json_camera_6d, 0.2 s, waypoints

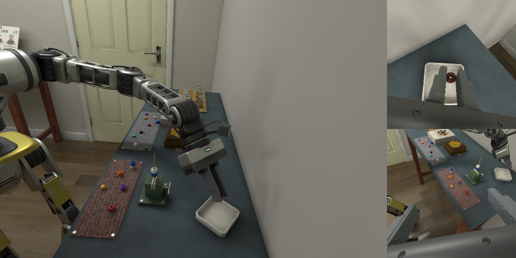R -371 15 253, 44 15 89, 89 4 -44, 110. L 63 153 477, 41 91 -10, -73 26 -62, 16. Camera 442, 9 -87 -48
{"right": {"position": [-0.371, 0.015, 0.253], "rotation": [0.099, -0.988, 0.120, 0.895, 0.036, -0.445], "gripper": 0.110}, "left": {"position": [0.063, 0.153, 0.477], "rotation": [0.541, -0.326, -0.775, -0.735, 0.265, -0.625], "gripper": 0.016}}

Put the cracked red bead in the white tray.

{"right": {"position": [-0.371, 0.015, 0.253], "rotation": [0.098, -0.988, 0.119, 0.895, 0.036, -0.445], "gripper": 0.110}, "left": {"position": [0.067, 0.180, 0.489], "rotation": [0.525, -0.324, -0.787, -0.748, 0.265, -0.608], "gripper": 0.012}}
